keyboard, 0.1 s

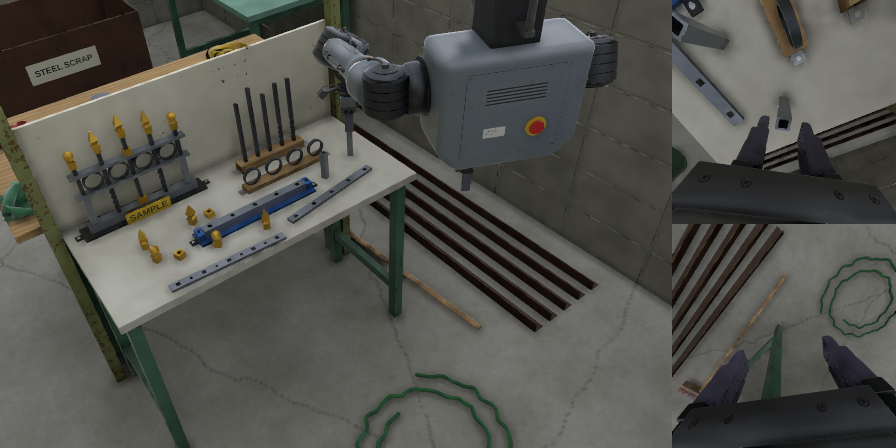R 355 1246 1623, 0 100 0, 2 0 -100, 94. L -12 1136 1800, 0 100 0, -1 0 100, 38. Base. Camera 1260, -3 66 75, 100 5 0

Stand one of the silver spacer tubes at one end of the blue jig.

L> f9 q1
